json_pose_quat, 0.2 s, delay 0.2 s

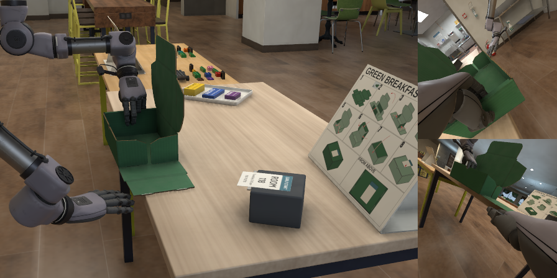R 184 -277 727, 20 33 -92, 82 46 34, 30, tips 55 104 74, 30 143 97, 5 154 102, -20 144 97, -44 123 85. L 327 130 850, 1 -5 -100, -4 100 -5, 6, tips 15 -35 123, 21 -56 124, 5 -56 123, -12 -43 53, -28 -41 51. Base. Camera 157 -1343 1345, 26 90 -35, 96 -28 1
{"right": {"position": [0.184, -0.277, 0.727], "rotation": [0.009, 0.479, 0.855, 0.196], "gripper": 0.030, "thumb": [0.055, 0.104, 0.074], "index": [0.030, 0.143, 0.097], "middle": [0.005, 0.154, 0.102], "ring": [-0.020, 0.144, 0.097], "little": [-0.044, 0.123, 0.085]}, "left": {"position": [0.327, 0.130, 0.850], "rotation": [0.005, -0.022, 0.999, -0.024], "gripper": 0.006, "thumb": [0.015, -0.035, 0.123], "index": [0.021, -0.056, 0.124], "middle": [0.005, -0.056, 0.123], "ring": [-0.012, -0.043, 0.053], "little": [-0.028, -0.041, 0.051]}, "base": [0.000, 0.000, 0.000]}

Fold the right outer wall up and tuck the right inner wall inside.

{"right": {"position": [0.198, -0.276, 0.757], "rotation": [0.006, 0.472, 0.860, 0.196], "gripper": 0.029, "middle": [0.005, 0.154, 0.101], "ring": [-0.020, 0.144, 0.098], "little": [-0.044, 0.124, 0.083]}, "left": {"position": [0.318, 0.128, 0.836], "rotation": [-0.014, -0.025, 0.999, -0.028], "gripper": 0.000, "thumb": [0.017, -0.046, 0.119], "index": [0.021, -0.055, 0.124], "middle": [0.005, -0.054, 0.122], "ring": [-0.012, -0.043, 0.056]}}
